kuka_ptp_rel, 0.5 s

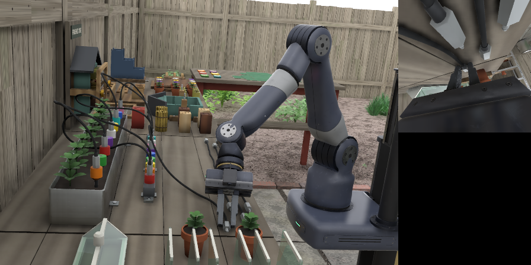R joints -27 33 98 67 40 75, 446 347 16, 10 71 -70, -99 14 0, 18. Torso joints 388. Base. Camera 625 1259 472, -11 -96 -26, -99 9 7

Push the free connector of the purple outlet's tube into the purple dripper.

PTP_REL {A1 1.11, A2 -2.41, A3 0.27, A4 -2.57, A5 1.84, A6 2.66}
GRIP(0.2)
